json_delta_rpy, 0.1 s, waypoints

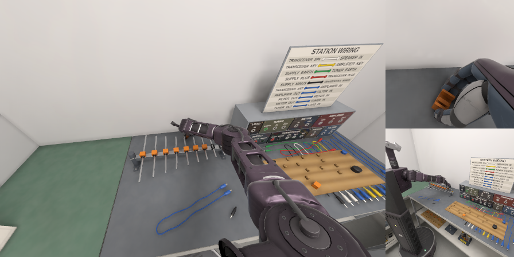R 653 -278 866, 21 20 -96, 50 -86 -7, 24, tips 13 19 104, 20 56 105, 5 55 105, -8 34 55, -18 33 50. Base. Head -28 42. Camera 125 -42 1453, 65 -35 -67, -47 -88 0

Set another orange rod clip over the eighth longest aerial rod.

{"arm": {"position": {"x": -0.1, "y": 0.3, "z": -0.3}, "rotation": {"roll": 0.0, "pitch": 0.2, "yaw": 0.1}, "grip": 0.10, "thumb": {"thumb_x": 1.0, "thumb_y": 10.0, "thumb_z": -2.0}, "index": {"index_x": 0.0, "index_y": -2.0, "index_z": -1.0}, "middle": {"middle_x": 0.0, "middle_y": -3.0, "middle_z": -2.0}, "ring": {"ring_x": 0.0, "ring_y": 0.0, "ring_z": -2.0}, "little": {"little_x": 1.0, "little_y": 0.0, "little_z": -2.0}}, "base": {"forward": -0.1, "left": -0.5, "turn_left": 0.0}, "head": {"pan": 0.1, "tilt": 0.0}}
